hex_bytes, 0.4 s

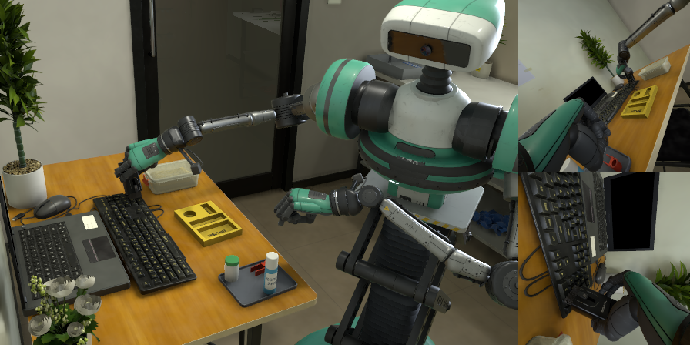R -326 672 1275, -54 71 45, -68 -5 -73, 40, tips 15 18 124, 23 74 126, 6 74 125, -10 43 55, -22 42 51. L 91 648 1020, -52 85 10, 83 53 -16, 0, tips 21 -44 80, 17 -47 124, 6 -44 74, -10 -41 66, -22 -38 60. Base. Camera 760, 2 45 89, 100 -5 0

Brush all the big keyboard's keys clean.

B5E97C4D2800800800BBC800800800800800800800800800800800800800800800800800800800800800FFF800800800800800800800800800800800800800800800800800800
